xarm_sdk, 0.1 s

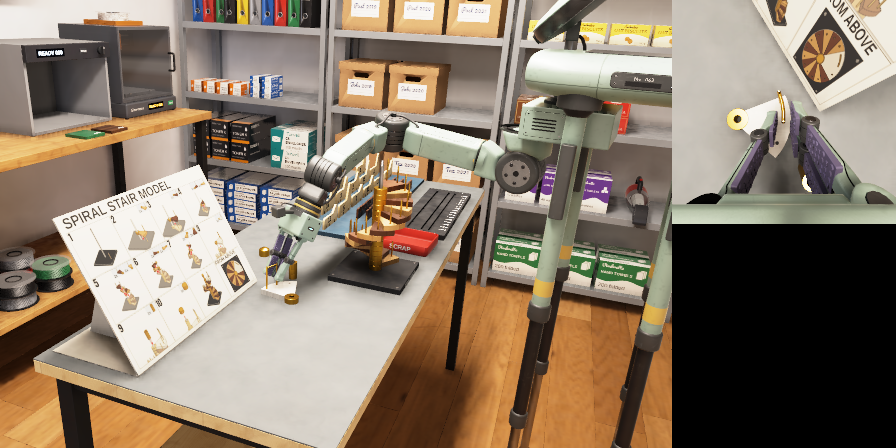R 628 509 46, 19 46 -87, 93 -37 0, 16. Base. Camera -67 1512 604, 45 -83 -34, -87 -49 4
arm.set_servo_cartesian([627.6, 509.0, 45.6, 179.9, -29.8, 68.2])
arm.set_gripper_position(113)
base.move(0.0, 0.0, 0.0)

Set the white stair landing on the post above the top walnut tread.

arm.set_gripper_position(0)
base.move(-0.1, 0.1, 0.0)
